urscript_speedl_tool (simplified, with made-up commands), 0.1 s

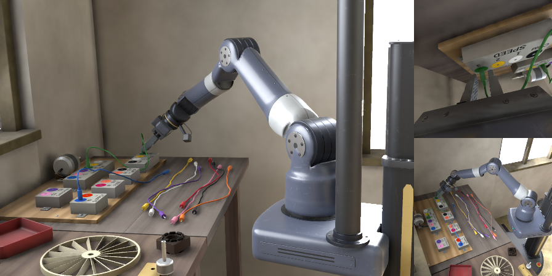R -226 389 1777, -71 69 13, -20 -2 -98, 24. Base. Camera 458, -1 20 98, 100 4 0

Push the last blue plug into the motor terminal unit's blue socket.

speedl(in_tool([-0.016, 0.001, -0.100, 0.01, 0.13, -0.13]), a=5)
rq_move(200)
set_base([0.000, 0.000, 0.00])
